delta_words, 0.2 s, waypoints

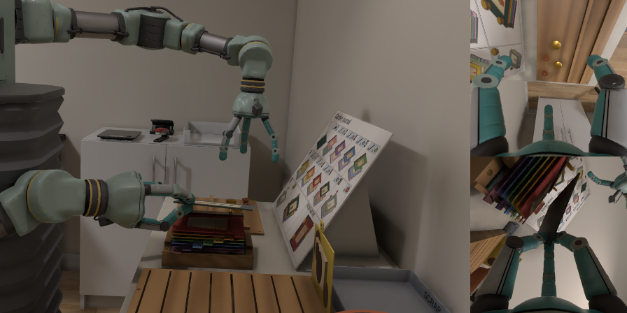R -71 246 868, 86 12 50, 2 -98 20, 0, tips 0 -9 146, 6 4 145, -5 4 145. L 45 216 1239, -1 100 -1, -80 -1 -61, 129, tips 0 74 148, 62 -36 149, -62 -36 149. Base. Camera 1168, 1 18 98, 100 -6 0

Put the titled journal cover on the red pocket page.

R right 0 open 23t500522486i474484478m524484479 L right 0 tipaway 0 open 14t500507498i509495497m491495497 B500500500
